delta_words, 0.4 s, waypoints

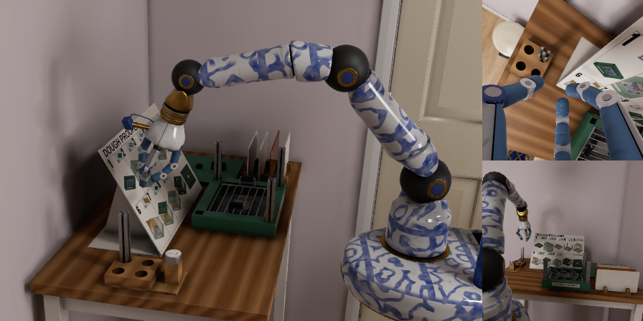R -189 536 1257, -36 93 7, 17 0 99, 26, tips 0 -36 146, 12 7 147, -12 7 146. Base. Camera 767, 1 36 93, 100 -4 0

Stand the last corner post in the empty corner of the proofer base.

R left 48 down 16 near 27 tipleft 1 open 1t500499500i500500500m500500500 B500501500
